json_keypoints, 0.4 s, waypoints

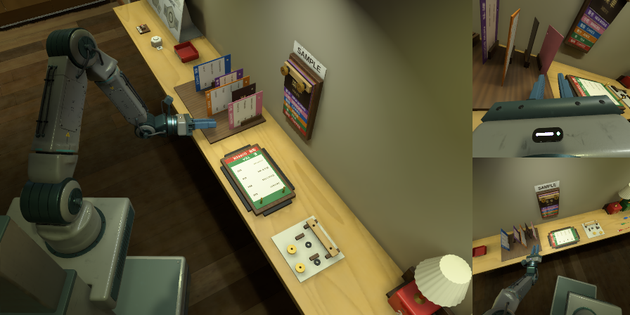R 465 -360 55, 19 -97 -14, -83 -24 50, 26. Base. Camera -407 -466 984, 61 2 -79, 1 -100 -1
{"arm": {"points": [441.9, -243.1, 71.9, 483.8, -354.2, 43.0, 445.2, -365.1, 66.0]}, "base": [0.0, 0.0, 0.000]}

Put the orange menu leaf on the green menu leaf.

{"arm": {"points": [458.6, -216.8, 51.3, 527.7, -317.5, 52.7, 485.9, -335.5, 60.5]}}
